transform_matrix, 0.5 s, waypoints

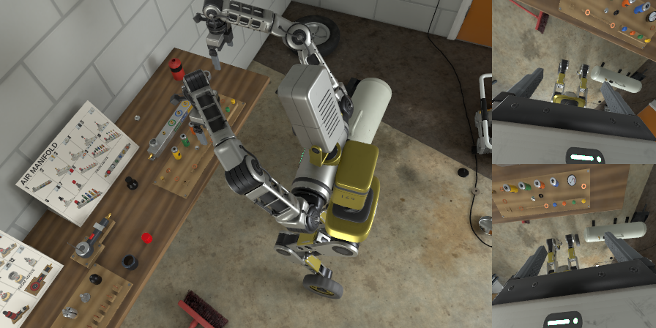R 485 -247 1204, 0 0 -100, 0 -100 0, 110. L 398 68 1217, 0 0 -100, 0 -100 0, 110. Base. Camera -79 674 2234, 27 -43 -86, -93 -35 -12
right matrix: 1.000 0.000 0.000 0.485 0.000 -1.000 -0.001 -0.247 0.000 0.001 -1.000 1.204; gripper: 0.110
left matrix: 1.000 0.002 0.001 0.398 0.002 -1.000 -0.001 0.068 0.001 0.001 -1.000 1.217; gripper: 0.110
base: 0.000 0.000 0.000

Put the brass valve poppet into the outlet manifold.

right matrix: 1.000 0.000 0.001 0.484 0.000 -1.000 0.000 -0.247 0.001 0.000 -1.000 1.205
left matrix: 1.000 0.001 0.001 0.398 0.001 -1.000 -0.001 0.068 0.001 0.001 -1.000 1.217
base: 0.129 0.004 0.062
